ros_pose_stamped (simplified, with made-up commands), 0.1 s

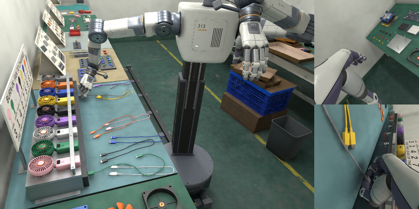R -8 -707 15, 18 -61 -77, 96 29 0, 3, tips 18 35 106, 18 62 108, 6 44 63, -10 41 57, -22 41 52. L 607 -13 498, 0 0 -100, -100 0 0, 96, tips 15 12 123, 21 -106 124, 4 -106 125, -13 -107 122, -28 -104 102. Base. Camera 1285 -321 791, -84 6 -54, 4 100 5
right_pose: {position: {x: -0.0076, y: -0.7069, z: 0.0149}, orientation: {x: 0.561, y: 0.755, z: -0.204, w: 0.272}}
right_gripper: {position: 0.0029}
right_thumb: {thumb_x: 0.0184, thumb_y: 0.0354, thumb_z: 0.1056}
right_index: {index_x: 0.0178, index_y: 0.0622, index_z: 0.1080}
right_middle: {middle_x: 0.0065, middle_y: 0.0444, middle_z: 0.0631}
right_ring: {ring_x: -0.0095, ring_y: 0.0412, ring_z: 0.0569}
right_little: {little_x: -0.0217, little_y: 0.0413, little_z: 0.0517}
left_pose: {position: {x: 0.6069, y: -0.0134, z: 0.4977}, orientation: {x: 0.707, y: -0.707, z: 0.000, w: 0.001}}
left_gripper: {position: 0.0960}
left_thumb: {thumb_x: 0.0151, thumb_y: 0.0120, thumb_z: 0.1231}
left_index: {index_x: 0.0211, index_y: -0.1057, index_z: 0.1242}
left_middle: {middle_x: 0.0040, middle_y: -0.1062, middle_z: 0.1253}
left_ring: {ring_x: -0.0125, ring_y: -0.1069, ring_z: 0.1216}
left_little: {little_x: -0.0281, little_y: -0.1044, little_z: 0.1022}
base: {forward: 0.0000, left: 0.0000, turn_left: 0.000}

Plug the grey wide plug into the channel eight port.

right_pose: {position: {x: -0.0073, y: -0.7154, z: 0.0144}, orientation: {x: 0.544, y: 0.767, z: -0.199, w: 0.277}}
right_gripper: {position: 0.0000}
right_thumb: {thumb_x: 0.0196, thumb_y: 0.0516, thumb_z: 0.0958}
right_index: {index_x: 0.0216, index_y: 0.0431, index_z: 0.0966}
right_middle: {middle_x: 0.0065, middle_y: 0.0446, middle_z: 0.0628}
right_ring: {ring_x: -0.0105, ring_y: 0.0422, ring_z: 0.0559}
right_little: {little_x: -0.0217, little_y: 0.0423, little_z: 0.0507}
left_pose: {position: {x: 0.6069, y: -0.0155, z: 0.4974}, orientation: {x: 0.707, y: -0.707, z: 0.000, w: 0.000}}
base: {forward: -0.0001, left: 0.0000, turn_left: 0.000}
